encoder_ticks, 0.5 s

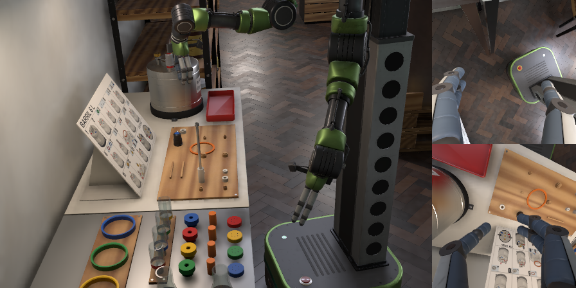R joints -5 5 96 -36 -94 -102, 504 -235 224, -1 7 -100, -22 97 7, 44, tips 0 -31 145, 12 30 147, -12 30 147. L joints 58 -5 64 15 -107 -8, 240 340 12, 21 -27 -94, -52 -84 12, 126, tips 0 75 145, 12 -74 147, -12 -74 147. Torso joints 817. Base. Camera 670 1498 868, -14 -87 -47, -98 19 -6
1988,2100,3138,1643,981,891,44,0,-31,145,12,30,147,-12,30,147,2709,1995,2772,2219,831,1958,126,0,75,145,12,-74,147,-12,-74,147,817,0,0,2048

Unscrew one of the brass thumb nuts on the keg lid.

2158,2094,3299,1626,850,798,45,0,-31,145,12,31,147,-12,30,147,2708,1995,2772,2219,831,1959,126,0,75,145,12,-74,147,-12,-74,147,817,0,0,2048
